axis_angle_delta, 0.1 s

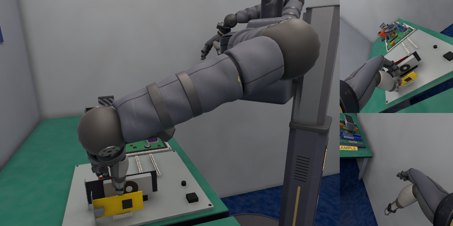R 460 -353 293, 0 0 -100, 100 0 0, 96, tips 15 -12 123, 21 106 124, 4 106 125, -13 107 122, -28 104 102. L 173 629 86, 11 -8 -99, -78 60 -14, 12, tips 15 -33 124, 24 -61 125, 6 -60 125, -10 -40 66, -21 -39 59. Base. Camera -202 921 388, 59 -76 -29, -80 -60 -3

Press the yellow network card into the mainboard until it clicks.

right position: 0.0 0.0 0.0
left position: -0.1 0.1 -1.5; gripper: 1.3; thumb: 0.0 0.0 0.0; index: 0.0 0.0 0.0; middle: 0.0 0.0 0.0; ring: 0.0 0.0 0.0; little: 0.0 0.0 0.0
base: 0.0 0.0 0.0
